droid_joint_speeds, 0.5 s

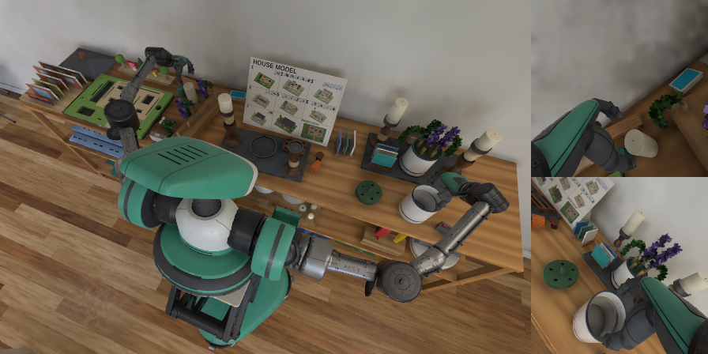R joints 143 93 -114 66 108 -78 -46, 454 -638 966, 1 0 -100, 94 33 1, 75, tips 15 2 124, 24 92 126, 6 92 125, -10 40 66, -22 39 60. L joints 117 51 -110 45 109 -53 -10, 701 488 936, 1 0 -100, -100 0 -1, 72, tips 15 -3 125, 24 -91 126, 6 -90 126, -10 -40 66, -21 -39 59. Torso joints 173. Base. Camera -127 -265 1815, 45 20 -87, 37 -93 -2

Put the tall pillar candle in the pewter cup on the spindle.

[0.00, 0.00, 0.00, 0.00, 0.00, 0.00, 0.00, 0.22, 0.000, 0.000, 0.000, 0.000, 0.000, 0.000, 0.000, 0.000, 0.000, 0.000, 0.000, 0.000, 0.000, 0.000, 0.000, -0.11, 0.08, 0.01, 0.13, -0.03, 0.13, 0.05, 0.25, 0.000, 0.000, 0.000, 0.000, 0.000, 0.000, 0.000, 0.000, 0.000, 0.000, 0.000, 0.000, 0.000, 0.000, 0.000, 0.000, 0.000, 0.000, 0.000]
